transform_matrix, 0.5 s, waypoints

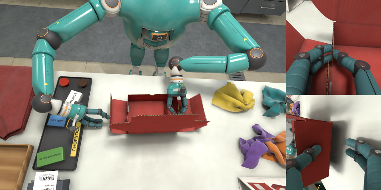R 605 -235 54, 6 81 -58, 17 -58 -80, 50, tips 0 -34 145, 12 33 147, -12 33 147. L 566 98 51, 88 7 -47, 9 -100 1, 0, tips 0 5 145, 12 -8 146, -12 -8 146. Base. Camera 807 -104 742, -44 6 -90, -2 100 7
right matrix: 0.983 0.173 0.060 0.605 0.052 -0.581 0.812 -0.235 0.175 -0.795 -0.581 0.054; gripper: 0.050; thumb: 0.000 -0.034 0.145; index: 0.012 0.033 0.147; middle: -0.012 0.033 0.147
left matrix: 0.469 0.089 0.879 0.566 0.052 -0.996 0.073 0.098 0.882 0.012 -0.472 0.051; gripper: 0.000; thumb: 0.000 0.005 0.145; index: 0.012 -0.008 0.146; middle: -0.012 -0.008 0.146
base: 0.000 0.000 0.000

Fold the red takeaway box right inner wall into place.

right matrix: 0.960 0.270 0.079 0.610 0.050 -0.442 0.896 -0.171 0.277 -0.855 -0.438 0.062; thumb: 0.000 -0.034 0.146
left matrix: 0.437 0.094 0.895 0.566 0.045 -0.996 0.083 0.099 0.898 0.004 -0.439 0.044; thumb: 0.000 -0.019 0.131; index: 0.012 0.011 0.136; middle: -0.012 0.009 0.137
